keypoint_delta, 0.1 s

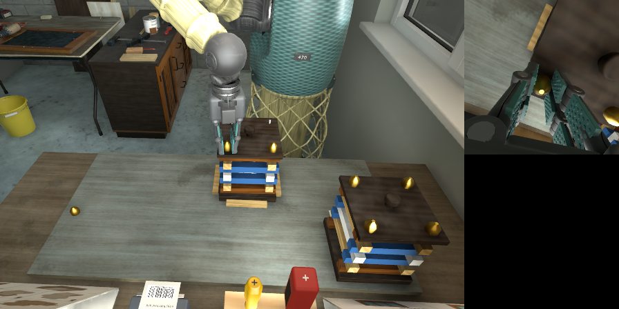R -12 468 568, 0 100 0, 99 0 13, 21. Base. Camera 1514, 0 67 74, 100 0 0

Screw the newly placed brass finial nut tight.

R500499501522501510479501488 B500500500
